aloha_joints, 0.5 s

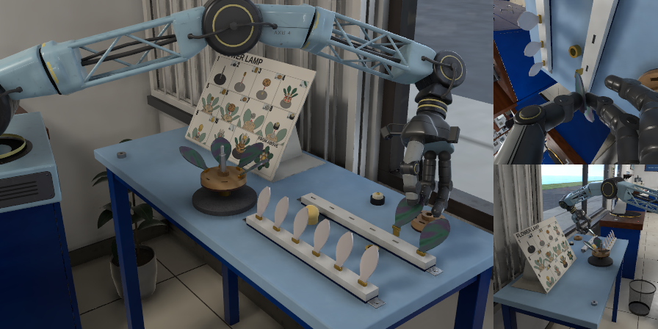R joints 11 72 -7 40 -28 94 -35, 827 -340 108, -51 -45 -73, 72 25 -65, 0, tips 0 -1 172, 30 50 178, 0 20 178, -30 50 178. Torso joints 504. Base. Camera 133 -1178 640, 34 85 -40, 92 -38 -3
[0.193, 1.254, -0.120, 0.694, -0.491, 1.644, -0.607, 0.00, 0.000, -0.001, 0.172, 0.030, 0.050, 0.178, 0.000, 0.020, 0.178, -0.030, 0.050, 0.178, 0.504, 0.000, 0.000, 0.000]

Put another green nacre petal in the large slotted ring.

[0.186, 1.156, -0.129, 0.747, -0.493, 1.681, -0.635, 0.00, 0.000, 0.002, 0.171, 0.030, 0.050, 0.178, 0.000, 0.013, 0.175, -0.030, 0.050, 0.178, 0.504, 0.000, 0.000, 0.000]
